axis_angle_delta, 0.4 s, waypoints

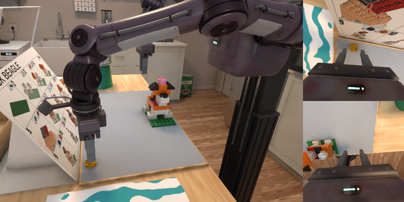R 394 -189 156, 0 0 -100, 0 -100 0, 38. L 637 226 54, 0 0 -100, 11 -99 0, 44. Base. Camera 614 698 410, -26 -87 -41, -96 27 5

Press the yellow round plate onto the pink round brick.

right position: 0.0 0.0 0.0
left position: 0.0 0.0 -1.0; rotation: 0.10 0.15 -0.98 0.5
base: 0.0 0.0 0.0
